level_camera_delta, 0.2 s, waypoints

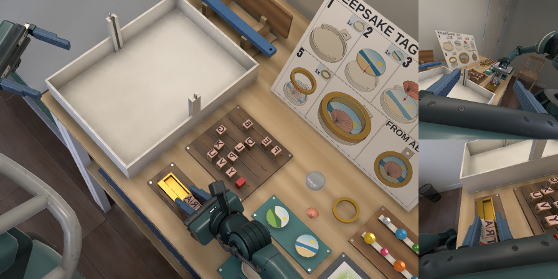R -24 1055 391, -56 56 61, 73 0 68, 30. L -288 848 574, 94 7 -34, -34 1 -94, 110. Base. Camera 1092, 2 89 45, 100 -2 0

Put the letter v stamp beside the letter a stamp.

R501491501500500499500 B500500500
